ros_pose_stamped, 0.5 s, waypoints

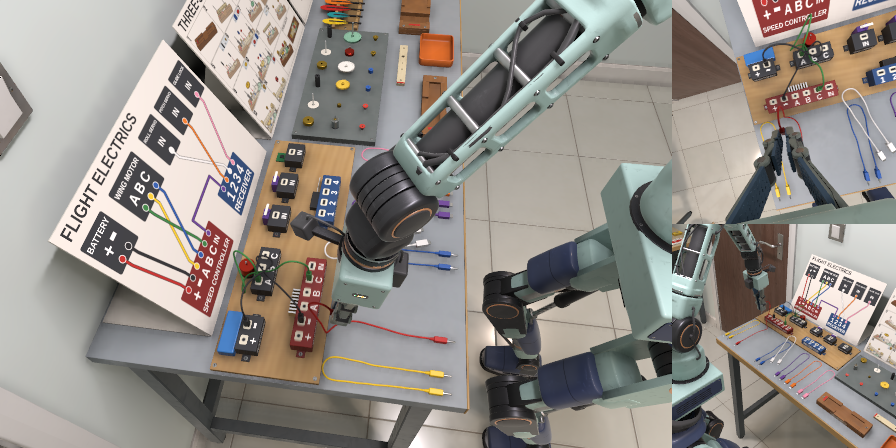R 514 180 122, 18 -1 -98, 0 -100 0, 8. Base. Camera 478 473 764, 8 -57 -82, -99 -13 -1
pose: {position: {x: 0.5145, y: 0.1800, z: 0.1225}, orientation: {x: 0.996, y: -0.001, z: 0.089, w: 0.002}}
gripper: {position: 0.0079}
base: {forward: 0.0000, left: 0.0000, turn_left: 0.000}

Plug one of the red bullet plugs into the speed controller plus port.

pose: {position: {x: 0.5546, y: 0.1851, z: 0.1004}, orientation: {x: 0.967, y: 0.000, z: 0.256, w: 0.006}}
gripper: {position: 0.0000}
base: {forward: 0.0001, left: 0.0000, turn_left: 0.000}
